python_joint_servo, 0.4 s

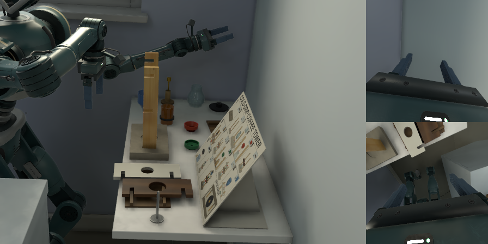R joints 109 44 -84 126 -68 97 -96, 325 -137 299, 0 0 -100, 0 -100 0, 110. L joints 42 34 0 64 -14 0 34, 703 538 358, 91 24 33, 29 -95 -10, 72. Torso joints 371. Base. Camera 709 -1516 890, -7 90 -42, 99 11 6
right.servo_j([1.894, 0.771, -1.471, 2.196, -1.191, 1.690, -1.680])
right.gripper.move(0.110)
left.servo_j([0.729, 0.598, -0.002, 1.117, -0.246, 0.002, 0.601])
left.gripper.move(0.072)
torso.move(0.371)
base.move(0.000, 0.000, 0.000)

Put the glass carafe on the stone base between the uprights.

left.servo_j([0.875, 0.605, -0.119, 0.971, 0.058, -0.433, 0.751])
